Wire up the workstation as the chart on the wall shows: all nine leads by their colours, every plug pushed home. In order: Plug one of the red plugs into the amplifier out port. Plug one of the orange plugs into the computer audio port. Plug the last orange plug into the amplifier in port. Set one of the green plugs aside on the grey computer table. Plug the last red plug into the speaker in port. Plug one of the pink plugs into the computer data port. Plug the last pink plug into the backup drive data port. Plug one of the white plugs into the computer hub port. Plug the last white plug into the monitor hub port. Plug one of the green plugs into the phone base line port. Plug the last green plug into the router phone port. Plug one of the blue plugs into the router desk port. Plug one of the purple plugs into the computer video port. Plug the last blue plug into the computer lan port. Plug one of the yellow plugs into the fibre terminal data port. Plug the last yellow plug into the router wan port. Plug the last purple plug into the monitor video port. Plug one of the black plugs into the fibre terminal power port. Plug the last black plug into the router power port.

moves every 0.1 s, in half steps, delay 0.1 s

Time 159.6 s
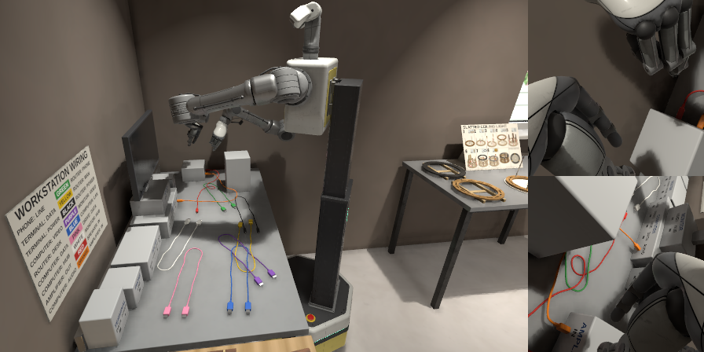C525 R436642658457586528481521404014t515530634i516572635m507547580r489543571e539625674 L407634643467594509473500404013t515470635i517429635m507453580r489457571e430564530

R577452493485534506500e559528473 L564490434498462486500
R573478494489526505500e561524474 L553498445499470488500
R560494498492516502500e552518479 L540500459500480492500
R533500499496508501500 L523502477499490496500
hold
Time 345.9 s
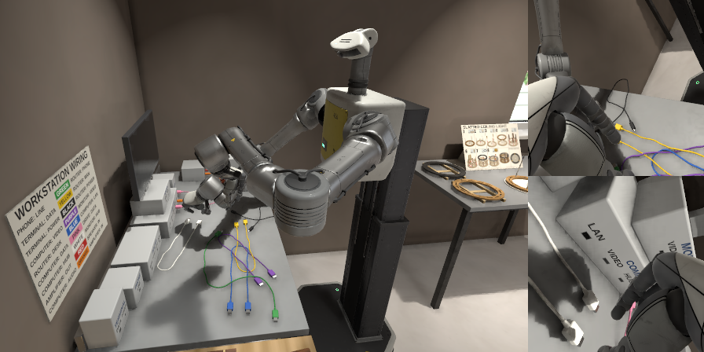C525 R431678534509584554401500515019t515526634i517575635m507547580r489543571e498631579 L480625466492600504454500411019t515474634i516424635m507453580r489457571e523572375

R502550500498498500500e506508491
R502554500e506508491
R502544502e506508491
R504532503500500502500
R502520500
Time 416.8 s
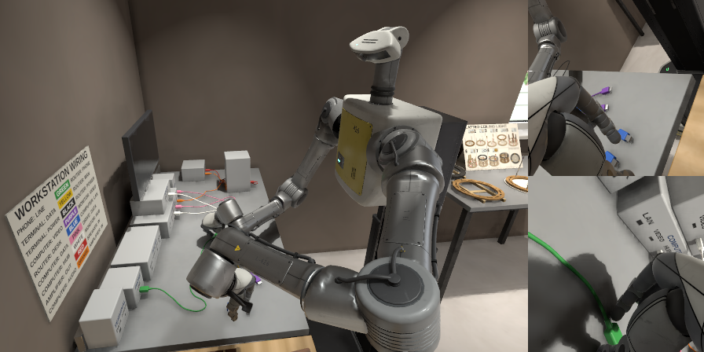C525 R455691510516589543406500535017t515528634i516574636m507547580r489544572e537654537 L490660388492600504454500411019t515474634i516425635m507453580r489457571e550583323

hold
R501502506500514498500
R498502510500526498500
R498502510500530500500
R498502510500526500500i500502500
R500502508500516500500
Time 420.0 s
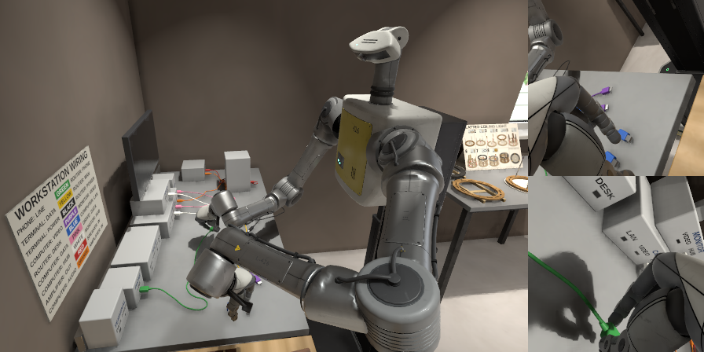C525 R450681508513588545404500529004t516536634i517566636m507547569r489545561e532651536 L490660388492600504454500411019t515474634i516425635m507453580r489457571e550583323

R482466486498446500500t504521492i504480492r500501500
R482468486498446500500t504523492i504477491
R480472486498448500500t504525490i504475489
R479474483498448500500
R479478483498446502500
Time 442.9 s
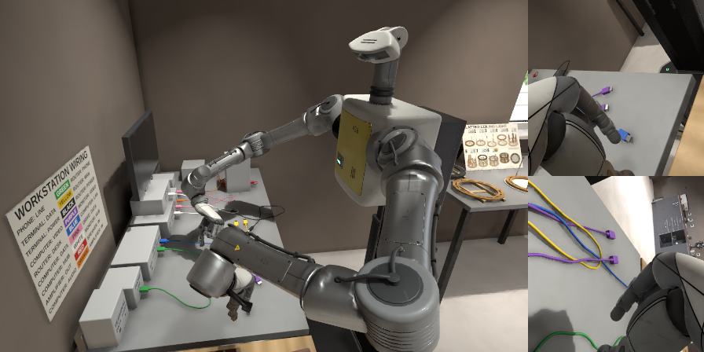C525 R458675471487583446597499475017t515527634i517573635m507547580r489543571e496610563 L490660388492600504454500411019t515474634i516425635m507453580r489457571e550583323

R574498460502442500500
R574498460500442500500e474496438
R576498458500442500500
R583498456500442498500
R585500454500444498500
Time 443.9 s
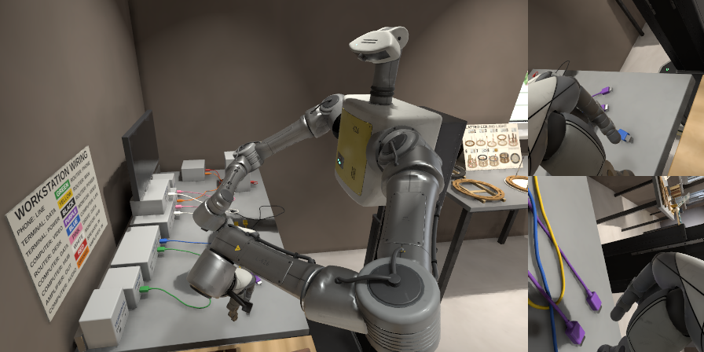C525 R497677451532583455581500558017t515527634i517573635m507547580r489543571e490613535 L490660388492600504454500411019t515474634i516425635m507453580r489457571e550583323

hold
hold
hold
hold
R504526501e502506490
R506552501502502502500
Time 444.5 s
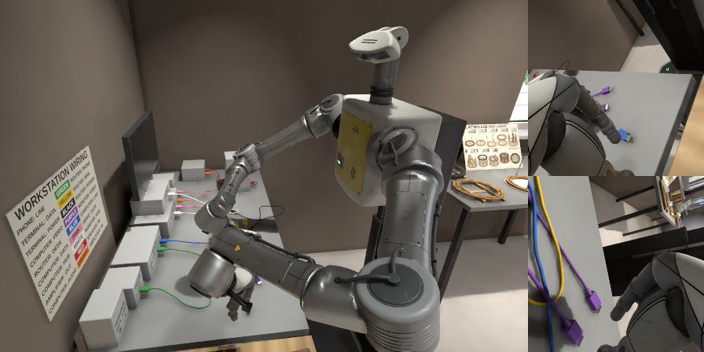C525 R497678450533584456580500560017t515527634i517573635m507547580r489543571e490614533 L490660388492600504454500411019t515474634i516425635m507453580r489457571e550583323

R504552501
R502542502
R502532502
R502522502
R502510502
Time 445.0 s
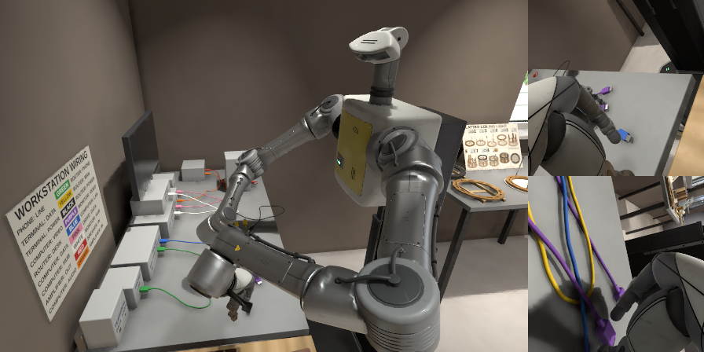C525 R498691450532584456581500559017t515527634i517573635m507547580r489543571e493618530 L490660388492600504454500411019t515474634i516425635m507453580r489457571e550583323

hold
Ri499500500
hold
Rt500501500
Rt500504500i500496500
hold
Rt500504500i500496500
Rt501503500i501495500
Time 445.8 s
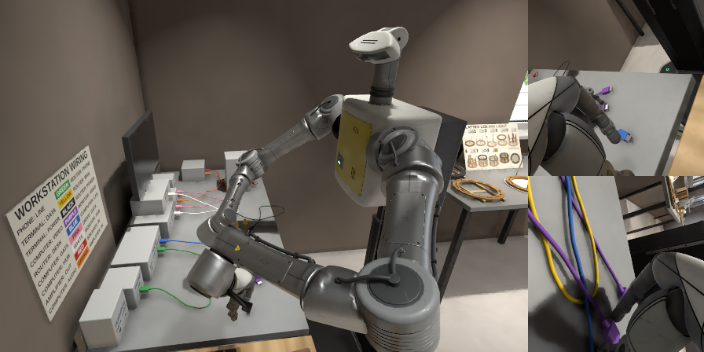C525 R498691450532584456581500559013t515530634i516572635m507547580r489543571e493619530 L490660388492600504454500411019t515474634i516425635m507453580r489457571e550583323

Rt501503500
Rt501503500i501494500
R502500500i501494500
Rt501503501i501493500
Rt500499500i501496499
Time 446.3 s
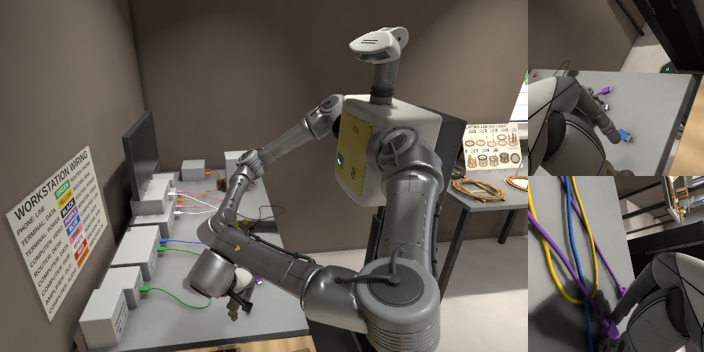C525 R498691450532584457581500559007t516534634i516568636m507547580r489543571e493619530 L490660388492600504454500411019t515474634i516425635m507453580r489457571e550583323

Rt501509497i502488496m500500499r500500499
Rt502519493i504479492m500500496r500500497
Rt503526490i505475489
Rt502524491m500500497r500500497
Rt502524491m500500497r500500497
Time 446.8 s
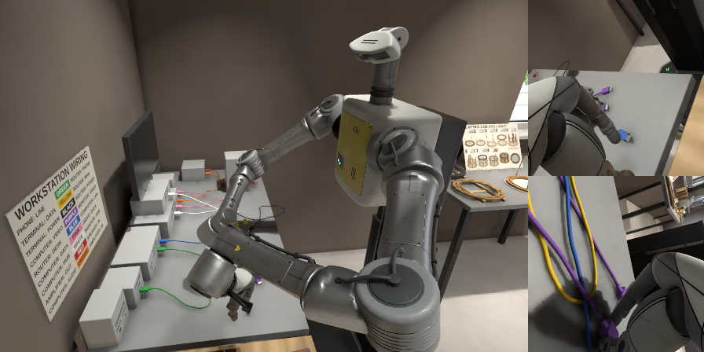C525 R498691450532584457581500559004t516536634i517565636m507547577r489543569e493619530 L490660388492600504454500411019t515474634i516425635m507453580r489457571e550583323

R502500502t502522492i504478491m500500497r500500497
Rt502524491i504476490m500500497r500501497
R502498502t502525491m500500497r500501497
R502486502t503525491m500500497r500501497
R499468504498502500500t502521493i504479492m500500497r500501497
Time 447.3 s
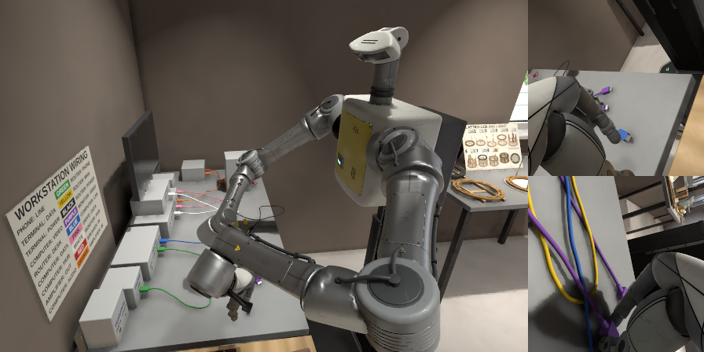C525 R498691450532584456581500559004t516535634i517564635m507548573r489544564e493619530 L490660388492600504454500411019t515474634i516425635m507453580r489457571e550583323

R494444511500508500500t501514496i502486496m500500497
R483424523500516500500t501512497i502488496m500501497r500501498
R467418540498528500500t501512497i501487496r500502499e487460573
R452424557498540500500t501515495i502484494
R441442570500546498500t502518494i503482494
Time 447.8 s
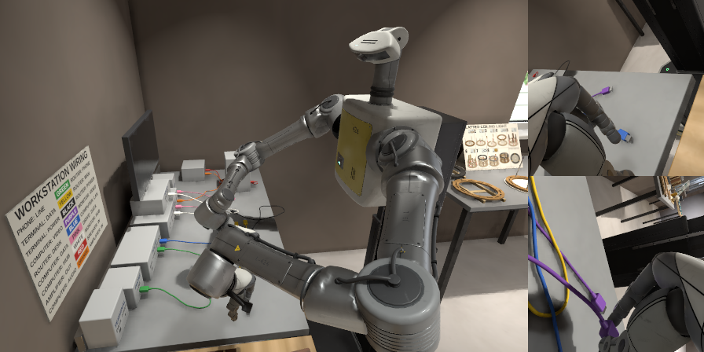C525 R494676454525584452588501548006t516535634i517565636m507549568r489546560e490612542 L490660388492600504454500411019t515474634i516425635m507453580r489457571e550583323

R435462577500550498500t502521492i503480492
R433480576498552500500t503523492i504478491
R436490575498552500500t503525490i505475489
R438494573498550500500t503524490e530486572
R441496570500550500500t503525491e530484565
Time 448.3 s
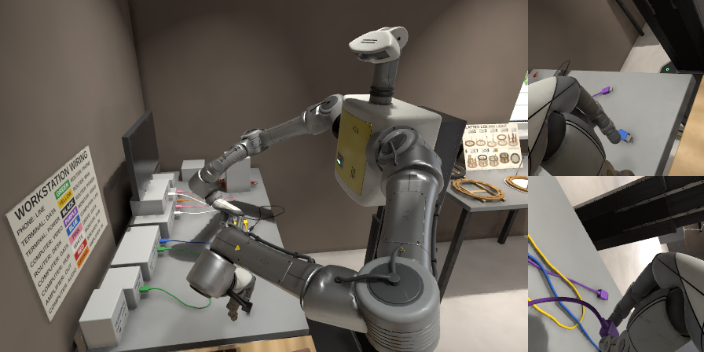C525 R475667473502584446600500504005t516536634i517565636m507549568r489547560e496606567 L490660388492600504454500411019t515474634i516425635m507453580r489457571e550583323

R441500568500550500500t503524491e531488557
R444500566500552500500t503525491
R444498564498552502500t503525490
R444498564498550502500t503525490
R442498564500550502500t503525490
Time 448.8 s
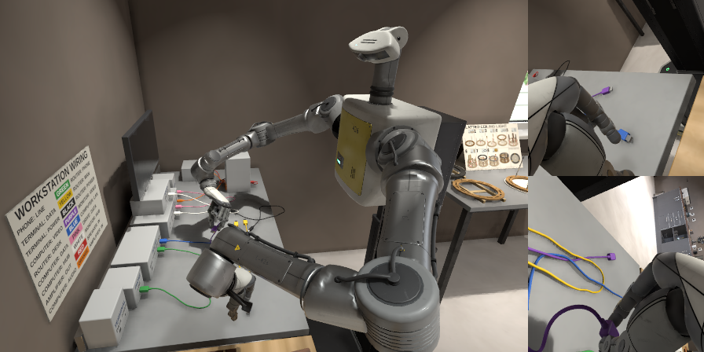C525 R457666492477584451590500457005t516535634i517564635m507549568r489547560e505603584 L490660388492600504454500411019t515474634i516425635m507453580r489457571e550583323

R440498563500552502500t503525491i504476490
R440500563500552500500t503524491e523486529
R438498565500550502500t503524491
R435500568500550502500t503525490
R432500572500552502500t503525490
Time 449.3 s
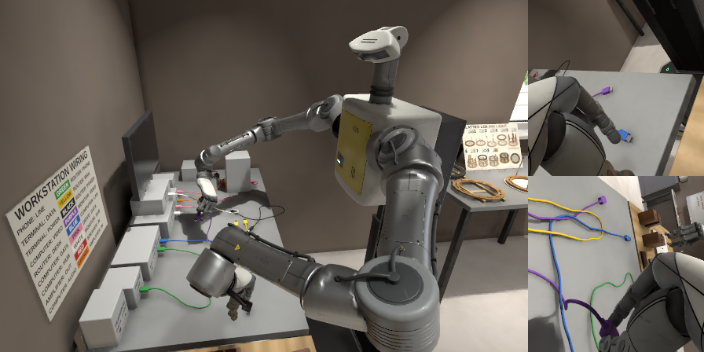C525 R439666510457584467560500420005t516536634i517564636m507549568r489547560e512600593 L490660388492600504454500411019t515474634i516425635m507453580r489457571e550583323

R428498575502550502500t503525491
R427502575502544502500t503525491
R436514564500538502500t503525491e491504492
R449528549500528502500t503525491e489510485
R468536526502516502500t503525490
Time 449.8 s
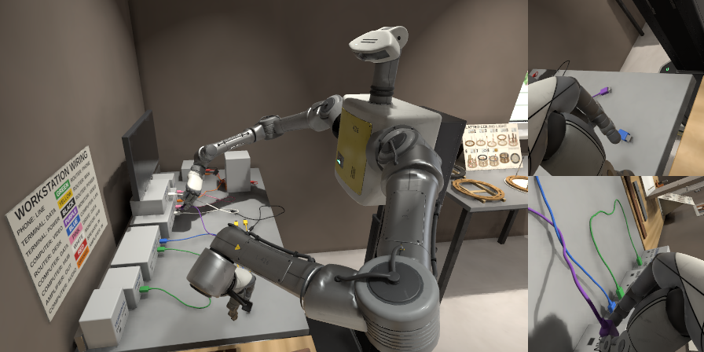C525 R419668530447584488521499402005t516536634i517564636m507549568r489547560e514599595 L490660389492600504454500411019t515474634i516425635m507453580r489457571e550583323

R485542505t503525490
R495548495502500502500t503525490
R495550497t503525491
R496544497t502521493i503479492
R496534497t502514496i502486496
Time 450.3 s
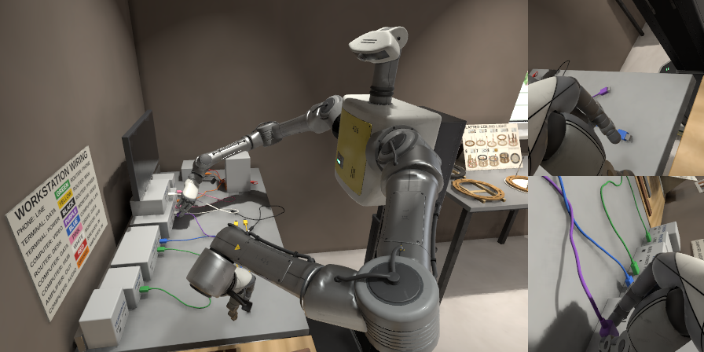C525 R413682533446584492514500401005t516536634i517565636m507549568r489547560e512607588 L490660388492600504454500411019t515474634i516425635m507453580r489457571e550583323

R496520497t502512496i502489496
R498508498t502511496i502489496
R500500498i502488496
hold
hold
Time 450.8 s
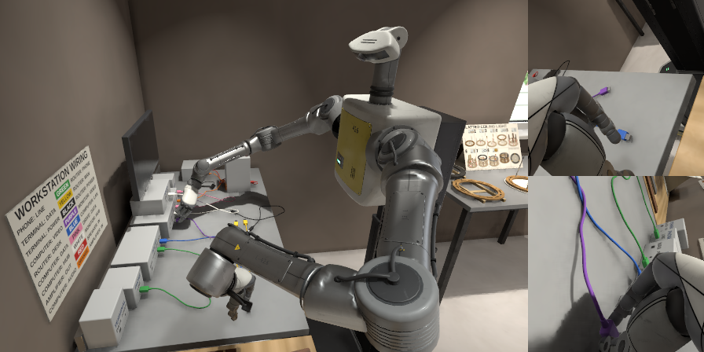C525 R412686533446584492514500401006t516535634i517565636m507549568r489547560e511609586 L490660388492600504454500411019t515474634i516425635m507453580r489457571e550583323

hold
hold
R500498498
hold
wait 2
R500498502494498507500
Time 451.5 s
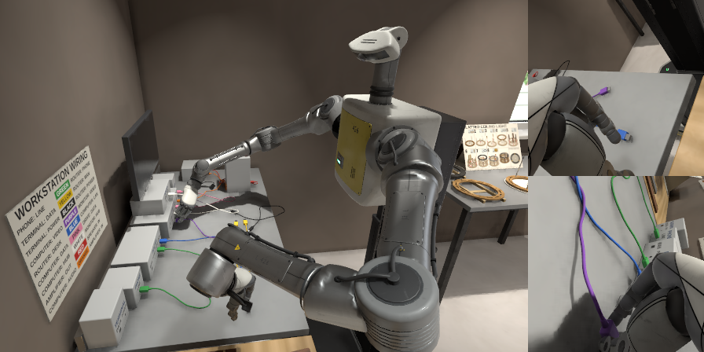C525 R412686533446584492514500401006t516535633i517566636m507549568r489547560e511609585 L490660388492600504454500411019t515474634i516425635m507453580r489457571e550583323

R497500504492498511500
R497500504494500509500t502512497i502487496
R498498502497500504500t502511497i502488496
R496498499
R492498498
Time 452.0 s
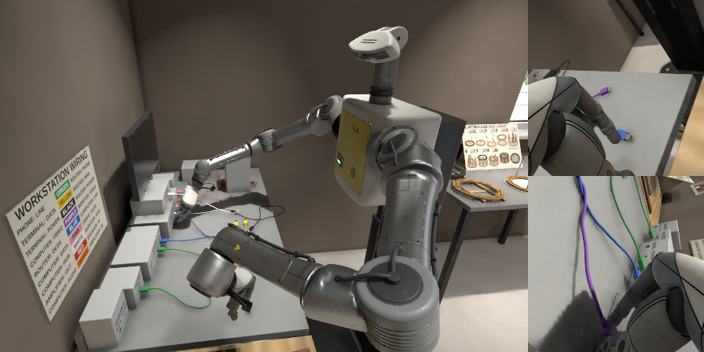C525 R411686533441580488515496401006t516535634i517565636m507549568r489547560e512612585 L490660389492600504454500411019t515474634i516425635m507453580r489457571e550583323

R495498497
R494496499t502512496i502487496
Rt502515495i502485495
Rt502518495i502482494
Rt503520494i503480493
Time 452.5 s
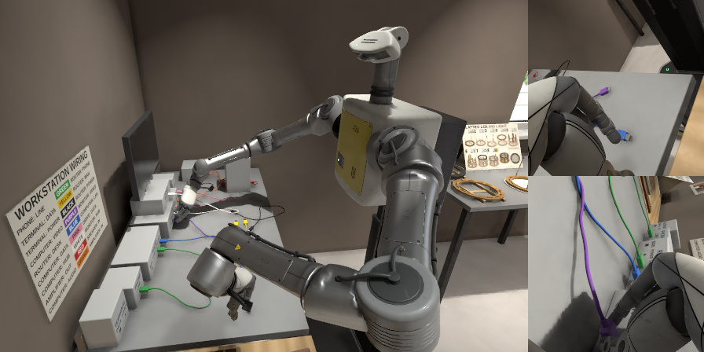C525 R410686533441580488515496401005t516536633i517565636m507549568r489547560e511612584 L490660389492600504454500411019t515474634i516425635m507453580r489457571e550583323

Rt503522492i504477491
Rt503524491i504475490
R495498497t503524491
R493498496t503524491
R492498498t503524491
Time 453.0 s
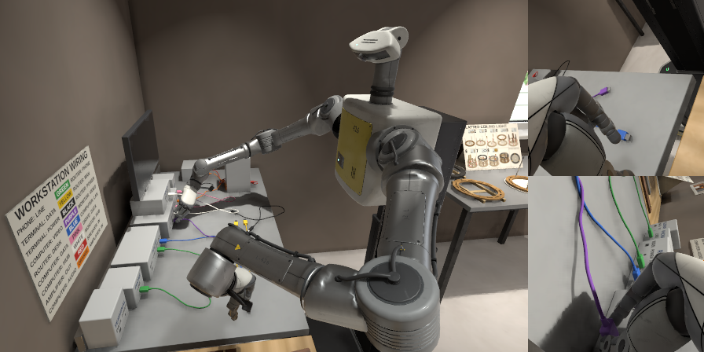C525 R410686533442580488515496401004t516536634i517565636m507549568r489547560e511612583 L490660389492600504454500411019t515474634i516425635m507453580r489457571e550583323

Rt503524491
Rt503523491
Rt503523491
Rt504528488i505470486
R495498497t505538480i508460478
Rt506540479i508459476
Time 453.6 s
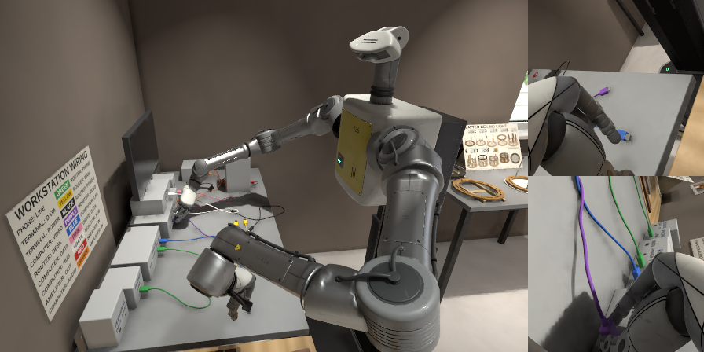C525 R409686533441580488515497401004t516537633i518565636m507549568r489547560e511612583 L490660389492600504454500411019t515474634i516425635m507453580r489457571e550583323

R493498496t506539479
R489498496t506539480
R487498495t506539480
R485498495t506538480i509458476
R483498494t506538480
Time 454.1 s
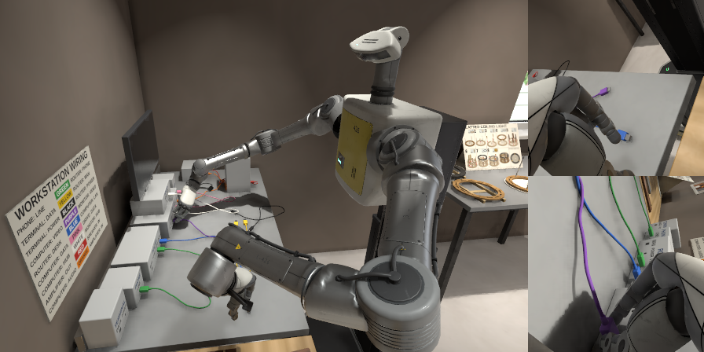C525 R408686533442580488515497401003t517538633i517566636m507549568r489547560e510612581 L490660389492600504454500411019t515474634i516425635m507453580r489457571e550583323

R487498495t506538480
Rt505538480
Rt505538480
R495498495t505538480
R499498496t505538480
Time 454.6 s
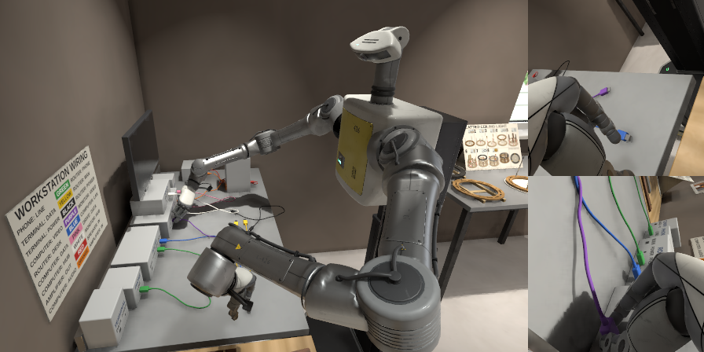C525 R408686533442580488515497401003t517538633i517566635m507549568r489547560e509612581 L490660389492600504454500411019t515474634i516425635m507453580r489457571e550583323

R503498496t505539480
R505498497t505539480i509458476e498494502
Rt505539480e494494499
Rt505539480
Rt505539480
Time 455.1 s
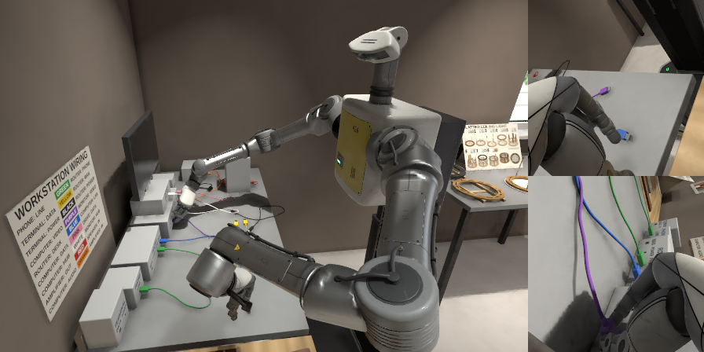C525 R408686533441580488515497401003t516537633i517565635m507549568r489547560e510611583 L490660389492600504454500411019t515474634i516425635m507453580r489457571e550583323

Rt505539480
Rt503530487i506467484
Rt501511496i502488496
Rt500500499i500501500
Rt500500499
Ri499501500
Rt500501500i499501500
Rt500499500i500503500
Rt499494501i500506500m500499503r500499503
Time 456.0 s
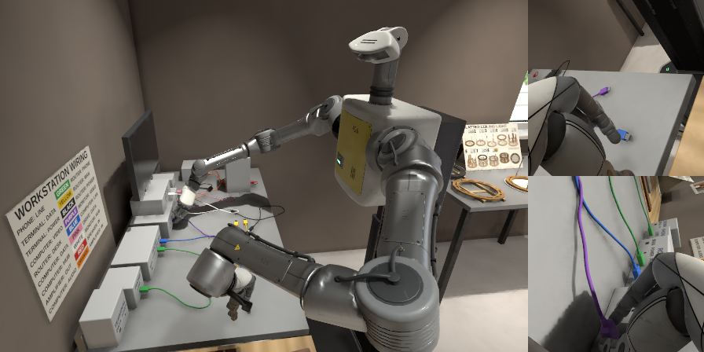C525 R408686533441580488515497401008t516534633i516568636m507549568r489547560e510611583 L490660388492600504454500411019t515474634i516425635m507453580r489457571e550583323

Rt499491501i500507500m500499505r500497506
Rm500499508r500497507
Rt500497500r500498507
Rm499501504
Rm499500502r500500503
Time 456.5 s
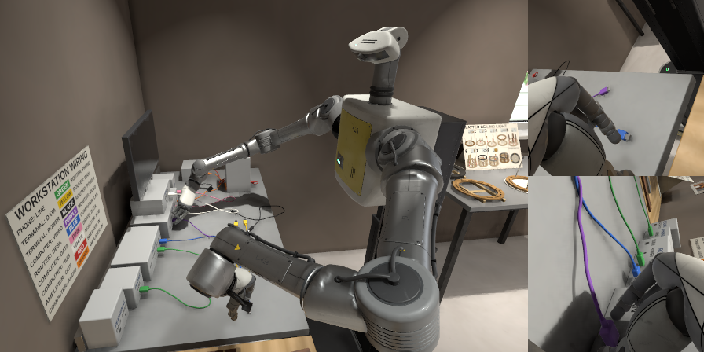C525 R408686532441580488515497401019t514526634i516575636m507547576r489543569e510611583 L490660388492600504454500411019t515474634i516425635m507453580r489457571e550583323

Rm500500502
R504494501m500500502r500500501
R508482500m500500502
R515468499m500500502
R526452491500494500500m500500502
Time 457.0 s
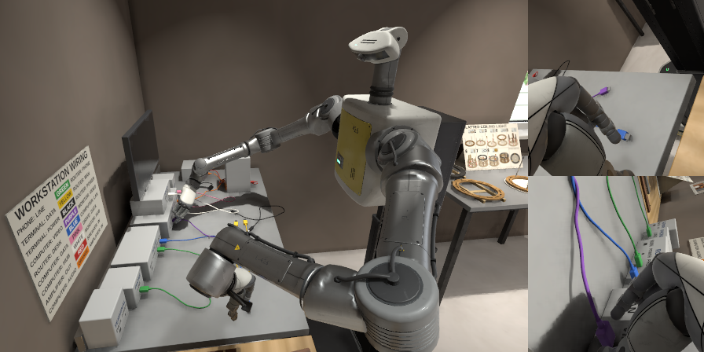C525 R410683532441580488515497401019t515526634i517575636m507547579r489543571e511610586 L490660388492600504454500411019t515474634i516425635m507453580r489457571e550583323

R539444477500488500500
R554460446500480500500
R565482419500472498500
R570496406500466498500e490504488
R569500404500462498500
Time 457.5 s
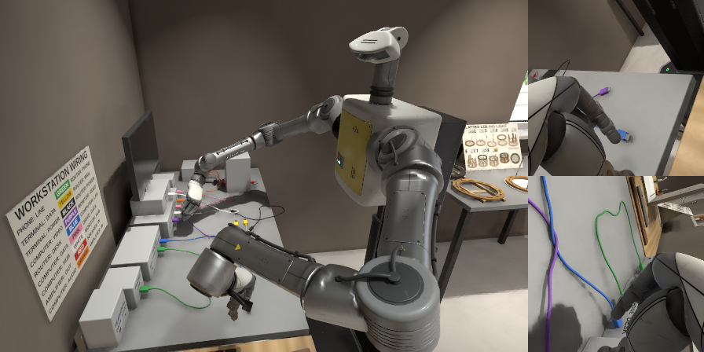C525 R422675519444580479532498405019t515526634i517575636m507547580r489543571e514606591 L490660389492600504454500411019t515474634i516425635m507453580r489457571e550583323

R569498404500458498500
R570498406500458498500
R570498406502456498500e469510461
R568498406502454498500e463510452
R566498405502452498500e463512443
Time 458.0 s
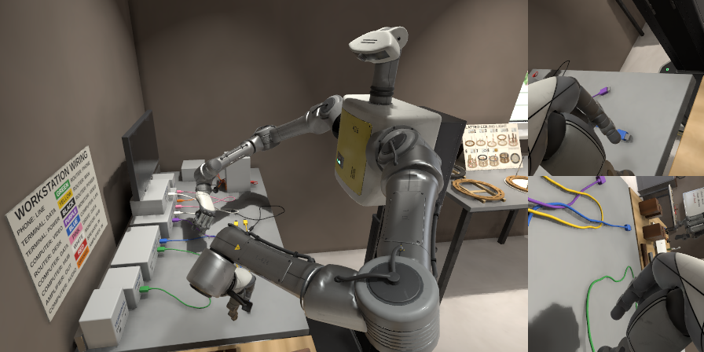C525 R443675490458581460569499427019t515526634i517575636m507547580r489543571e507609582 L490660388492600504454500411019t515474634i517425635m507453580r489457571e550583323

R569498404502452498500e460514437
R569498404502452498500e459512430
R566498405502454498500e460512425
R566498405502454498500e460510416
R568498406502454498500e463508411
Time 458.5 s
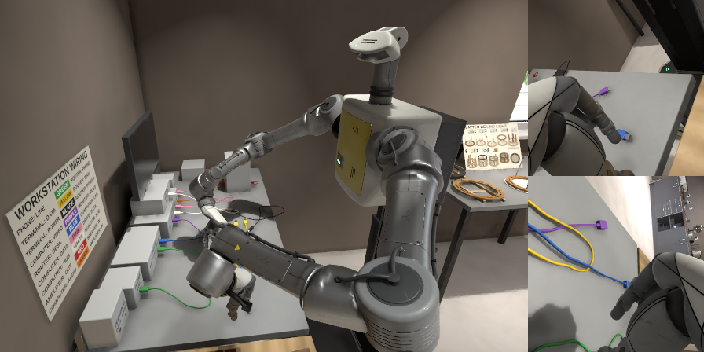C525 R461675466477583448592500460019t515526634i517575636m507547580r489543571e500611569 L490660388492600504454500411019t515474634i516425635m507453580r489457571e550583323

R566496405502456500500e466508405
R566498405502458500500e469506400
R568498406502462500500e474504397
R568498408502464500500e483504394
R562500415500470500500e488504400
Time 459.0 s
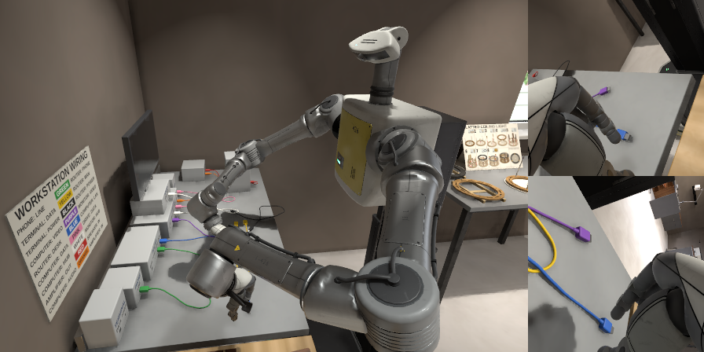C525 R480675439499584445600500499019t515526634i517575636m507547580r489543571e491613544 L490660388492600504454500411019t515474634i516425635m507453580r489457571e550583323

R554502423500476500500
R543508441500482500500
R533512460500486500500
R518508481
hold
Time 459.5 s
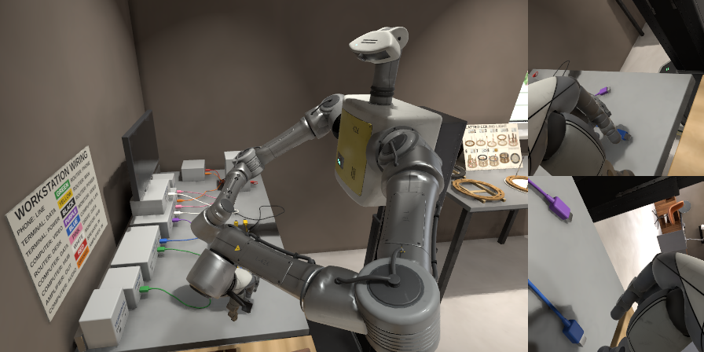C525 R492678422510584446598500518019t515526634i517575636m507547580r489543571e491615521 L490660388492600504454500411019t515474634i516425635m507453580r489457571e550583323

hold
R502498502
hold
hold
R502500502
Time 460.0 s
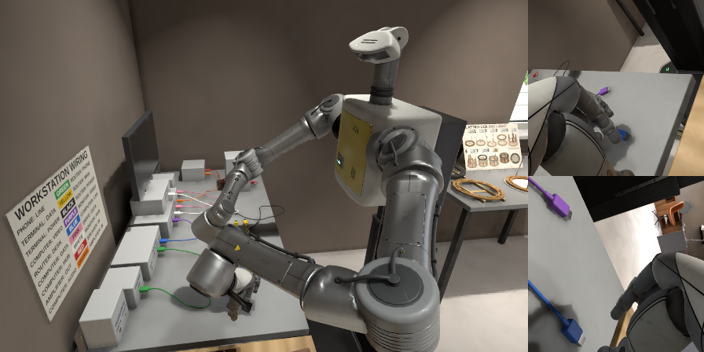C525 R492678422510584446598500518019t515526634i517575636m507547580r489543571e491615521 L490660388492600504454500411019t515474634i516425635m507453580r489457571e550583323

R501500504
hold
hold
hold
R502524502500496500500
R502548502502492500500
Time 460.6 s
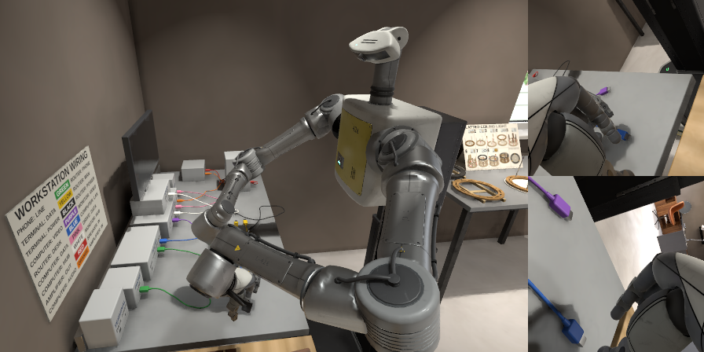C525 R492678423510584446598500518019t515526634i517575636m507547580r489543571e491615522 L490660388492600504454500411019t515474634i516425635m507453580r489457571e550583323

R502552502
R502542502
R502530502500500502500
R504520503
R504510503
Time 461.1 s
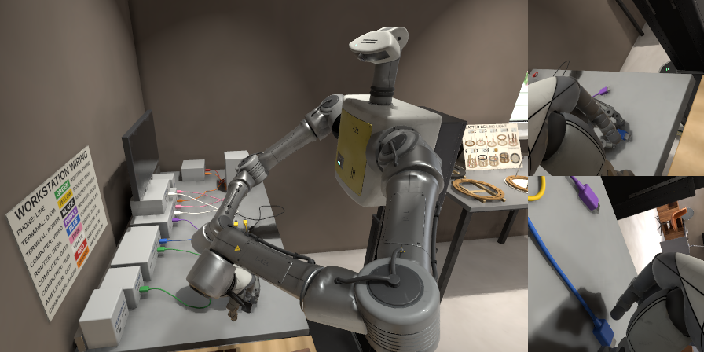C525 R492690423512584447598500521019t515526634i517575636m507547580r489543571e494619516 L490660388492600504454500411019t515474634i516425635m507453580r489457571e550583323

R502502502
hold
hold
Rt500502501i500496500
Rt501504501i500494500
Rt501505500
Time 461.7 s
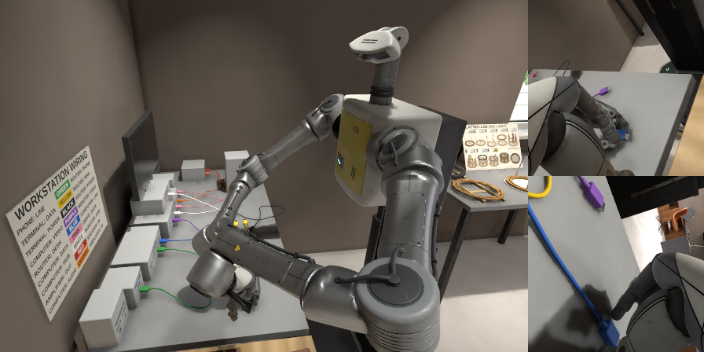C525 R492691423512584447598500521018t515527634i516575636m507547580r489543571e495620516 L490660388492600504454500411019t515474634i516425635m507453580r489457571e550583323

Rt501506500i501492500
Rt501505500i501492500
Rt501504500i501491499
Rt501505500i502490499
Rt501505500i502490499
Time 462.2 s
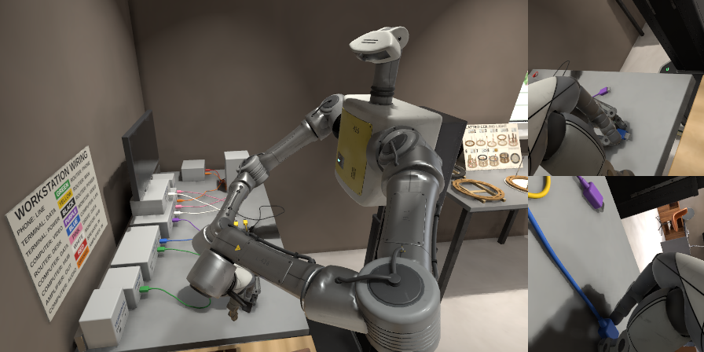C525 R492691423512584447598500521007t516534635i516568636m507547580r489543571e495620516 L490660388492600504454500411019t515474634i516425635m507453580r489457571e550583323

Rt500504499i501492498
Rt501514495i503483493m500500497r500500498
Rt502523491i504474489r500500497
Rt503526489i505473488m500500496r500500497
Rt503526490m500500497r500500497
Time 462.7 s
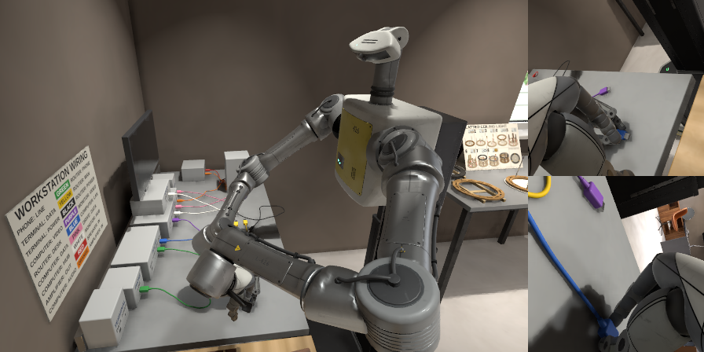C525 R492691423512584447598500521004t516536634i517565636m507548577r489543568e495620516 L490660388492600504454500411019t515474634i516425635m507453580r489457571e550583323

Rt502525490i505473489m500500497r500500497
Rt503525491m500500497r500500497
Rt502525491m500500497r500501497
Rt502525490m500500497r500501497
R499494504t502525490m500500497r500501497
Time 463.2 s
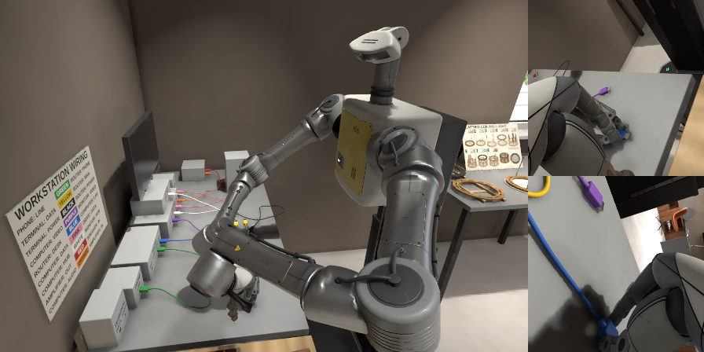C525 R492691422512584447598500521004t516536634i517565636m507548572r489544564e495620516 L490660388492600504454500411019t515474634i516425635m507453580r489457571e550583323

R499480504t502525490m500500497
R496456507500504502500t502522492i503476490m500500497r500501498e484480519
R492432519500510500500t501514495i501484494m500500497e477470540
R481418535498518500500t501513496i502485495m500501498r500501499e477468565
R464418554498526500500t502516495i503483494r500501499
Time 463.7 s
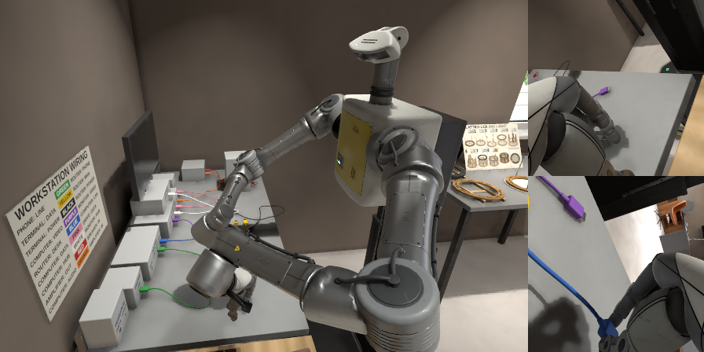C525 R489678426506584446599501513005t516535634i517565636m507548568r489546561e490614526 L490660388492600504454500411019t515474634i516425635m507453580r489457571e550583323

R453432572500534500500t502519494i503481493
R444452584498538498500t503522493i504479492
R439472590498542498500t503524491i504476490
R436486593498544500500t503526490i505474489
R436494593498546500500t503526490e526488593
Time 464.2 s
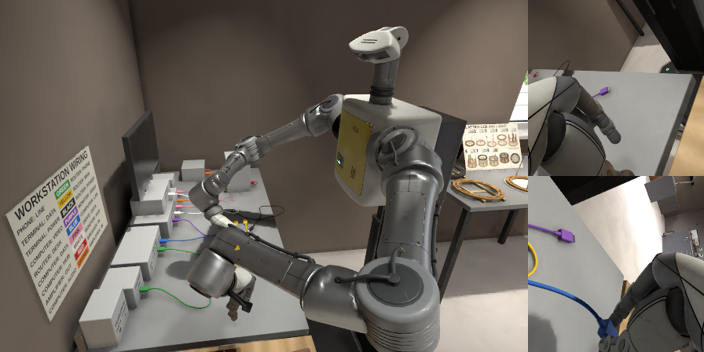C525 R473666448487584447597501477005t516536634i517565636m507549568r489546560e492610554 L490660388492600504454500411019t515474634i516425635m507453580r489457571e550583323

R436498593500548500500t503523491i505476490
R436498593500550500500t503526490i505474489
R436498593500550500500t503525490
R436498591500550502500t503522492i495476489
R434500591500550502500t504525491i503474489
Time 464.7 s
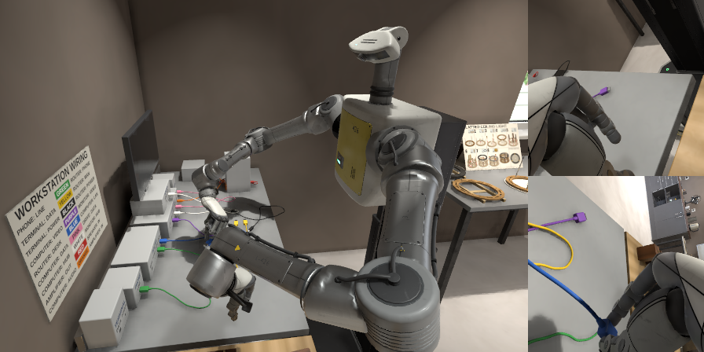C525 R455666471467584457579500439005t516536634i518565636m507549568r489546560e500607573 L490660388492600504454500411019t515474634i516425635m507453580r489457571e550583323

R434498591498548502500t504525490i499473488
R435498589500548502500t505526490i494474488e528484544
R435500589500546502500t505525490i503474489
R435498589500544502500
R435500589500542500500
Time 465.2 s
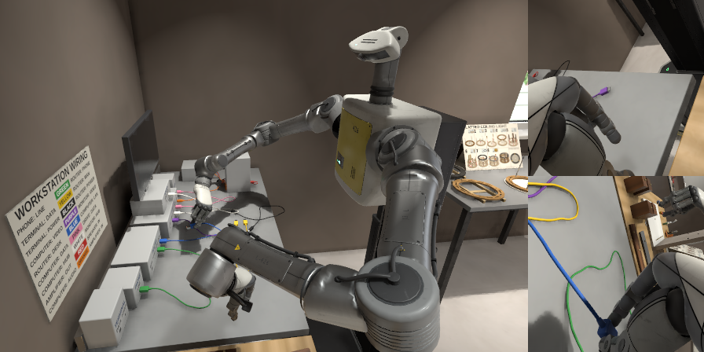C525 R436666496451584476545500411005t516536634i520565636m507549568r489546560e509603587 L490660388492600504454500411019t515474634i516425635m507453580r489457571e550583323

R433500588500538502500
R440508582502532502500t506525490i499473488
R449520569502526502500t506525490
R462532545500518502500t507525490i500473488
R480540518t507525490
